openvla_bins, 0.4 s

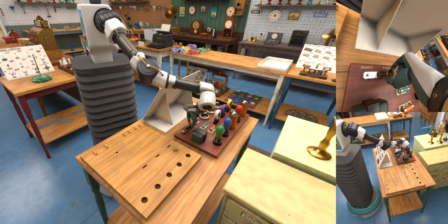R 133 67 995, -2 86 52, -36 -49 80, 12, tips 16 28 124, 15 65 125, 7 45 70, -10 42 62, -22 41 56. Base. Camera 597, 1 -86 -51

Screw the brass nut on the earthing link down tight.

128 128 128 128 128 128 25 115 132 128 140 125 128 128 128 128 128 128 128 128 128 128 128 128 128
